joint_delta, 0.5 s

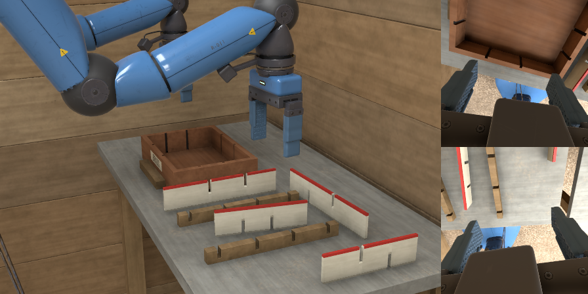R joints 11 24 90 0 -114 -11, 557 -312 249, 0 0 -100, 0 -100 0, 94. L joints -2 29 76 0 -105 2, 603 199 217, 0 0 -100, 0 -100 0, 94. Torso joints 831. Base. Camera -2 -1149 601, 45 83 -34, 88 -48 -2

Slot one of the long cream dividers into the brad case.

R498501499499500501500 L501501498501501499500 B565512594
